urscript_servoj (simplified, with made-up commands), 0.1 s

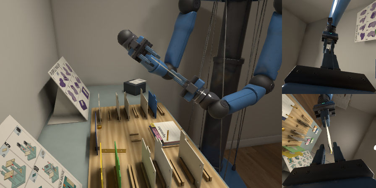R joints 32 11 121 81 -106 7, 486 -220 345, 42 86 -29, -39 46 80, 28. L joints -26 7 82 125 -66 -38, 449 -151 290, 5 -85 52, 38 -46 -80, 2. Torso joints 707. Base. Camera 1171 103 489, -82 -45 -36, -49 87 1
right: servoj([0.5605, 0.2005, 2.1118, 1.4155, -1.8423, 0.1205])
right: rq_move(179)
left: servoj([-0.4571, 0.1252, 1.4323, 2.1854, -1.1433, -0.6626])
left: rq_move(249)
set_torso([0.707])
set_base([0.000, 0.000, 0.0000])

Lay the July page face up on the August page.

right: servoj([0.5986, 0.2443, 2.0678, 1.4230, -1.8770, 0.0802])
left: servoj([-0.4381, 0.0750, 1.4511, 2.1795, -1.1509, -0.6637])
left: rq_move(255)
